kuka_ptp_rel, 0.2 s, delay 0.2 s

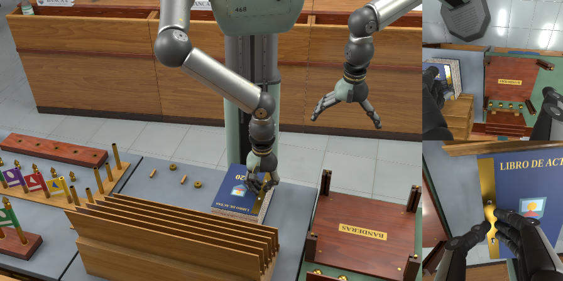R joints 85 8 -122 86 -57 -3 -80, 484 -28 112, -1 0 -100, -36 -93 0, 4, tips 0 -12 145, 23 10 146, 0 10 146, -23 10 147. L joints 108 49 -115 124 -73 5 51, 427 225 302, -2 -4 -100, 38 92 -4, 126, tips 0 93 134, 23 -90 136, 0 -91 136, -23 -91 136. Torso joints 890. Base. Camera 1560 -166 1165, -78 -1 -62, 4 100 -6

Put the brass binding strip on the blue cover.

R: GRIP(35.5)
R: SET_thumb({thumb_x 0.0, thumb_y -12.6, thumb_z 1.0})
R: SET_index({index_x 0.0, index_y 9.8, index_z 0.7})
R: SET_middle({middle_x 0.0, middle_y 9.3, middle_z 0.7})
R: SET_ring({ring_x 0.0, ring_y 7.6, ring_z 0.7})
